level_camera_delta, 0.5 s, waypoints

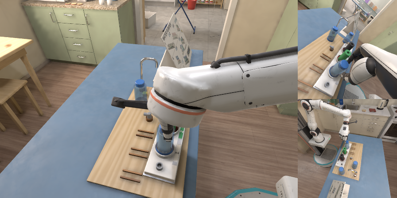R 55 430 338, -1 100 0, 26 0 97, 20, tips 21 46 177, 21 112 179, 9 62 105, -14 57 94, -30 55 85. Base. Camera 606, -1 66 75, 100 2 0

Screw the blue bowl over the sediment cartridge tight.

R500500500500500500493t500505500i501499500m500500500r499500500l500500500
